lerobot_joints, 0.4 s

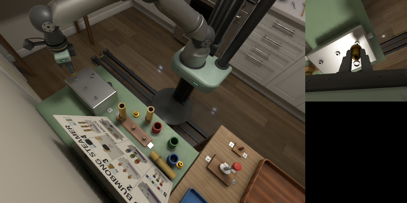R joints 39 49 27 58 -21 77 -172, 632 -287 168, 0 0 -100, -39 -92 0, 18. Torso joints 509. Camera 759 230 713, -42 -26 -87, -68 73 11
{"j1.pos": 38.8, "j2.pos": 48.5, "j3.pos": 27.2, "j4.pos": 58.4, "j5.pos": -20.7, "j6.pos": 77.2, "j7.pos": -172.1, "grip.pos": 16, "t1.pos": 509.3}

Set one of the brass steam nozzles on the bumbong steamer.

{"j1.pos": 39.0, "j2.pos": 48.6, "j3.pos": 27.2, "j4.pos": 58.9, "j5.pos": -20.8, "j6.pos": 76.7, "j7.pos": -172.5, "grip.pos": 0, "t1.pos": 509.8}
